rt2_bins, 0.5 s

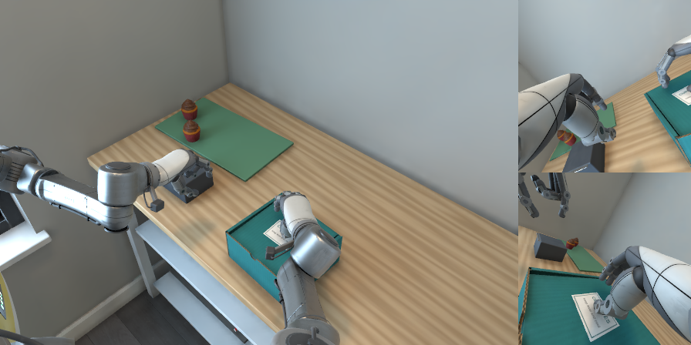R 690 63 126, 11 51 -85, 45 74 50, 39, tips 14 24 133, 25 79 135, 6 78 135, -12 79 131. L 562 221 201, 47 7 -88, -85 -24 -47, 24, tips 14 -23 135, 17 -79 136, 7 -47 80, -11 -44 71. Base. Camera 244 -537 966, 40 62 -67, 82 -57 -3

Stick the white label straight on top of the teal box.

0 117 111 128 128 128 132 146 128 127 128 128 128 128 128 128 128 128 128 128 128 128 128 128 128 128 196 128 128 128 128 128 128 128 128 128 128 128 128 128 128 128
